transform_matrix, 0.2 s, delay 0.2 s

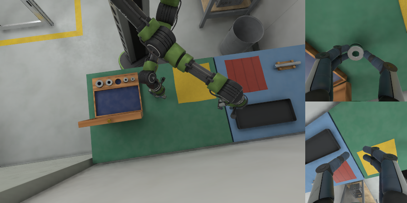R 790 51 243, 9 1 -100, -70 -71 -7, 32, tips 0 -25 146, 12 24 147, -12 24 147. L 496 -184 44, 0 0 -100, 91 41 0, 30, tips 0 24 145, 12 -23 146, -12 -23 146. Base. Camera 698 -356 1111, -16 11 -98, 55 83 0
right matrix: 0.712 -0.697 0.089 0.790 -0.701 -0.713 0.013 0.051 0.054 -0.072 -0.996 0.243; gripper: 0.032; thumb: 0.000 -0.025 0.146; index: 0.012 0.024 0.147; middle: -0.012 0.024 0.147
left matrix: -0.412 0.911 -0.004 0.496 0.911 0.412 -0.002 -0.184 0.000 -0.004 -1.000 0.044; gripper: 0.030; thumb: 0.000 0.024 0.145; index: 0.012 -0.023 0.146; middle: -0.012 -0.023 0.146
base: 0.000 0.000 0.000

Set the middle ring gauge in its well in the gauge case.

right matrix: 0.712 -0.697 0.089 0.789 -0.700 -0.714 0.012 0.051 0.055 -0.071 -0.996 0.244; index: 0.012 0.025 0.147
left matrix: -0.179 0.984 -0.005 0.416 0.984 0.179 0.009 -0.245 0.010 -0.003 -1.000 0.079; gripper: 0.016; thumb: 0.000 0.008 0.139; index: 0.012 -0.009 0.142; middle: -0.012 -0.009 0.142
